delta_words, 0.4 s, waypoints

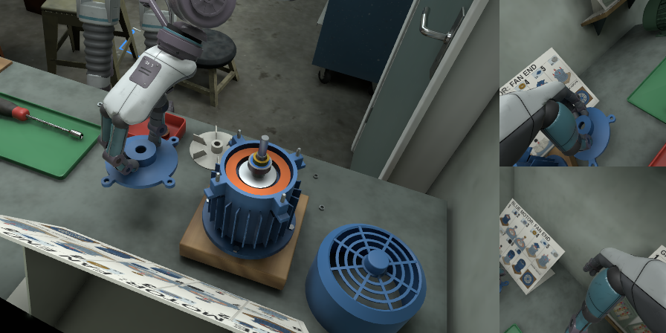R -383 256 434, 0 100 0, -4 0 -100, 119, tips 21 -14 152, 30 130 154, 6 130 155. L -118 487 466, 0 100 0, 57 0 82, 39, tips 21 -27 153, 35 -85 155, 9 -87 154. Base. Camera 621, 9 73 67, 99 -12 0

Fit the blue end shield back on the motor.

R right 0i500500500m500500500 L right 40 up 92 near 11 cw 9 close 15t505464488i497519495m499517494 B500500500
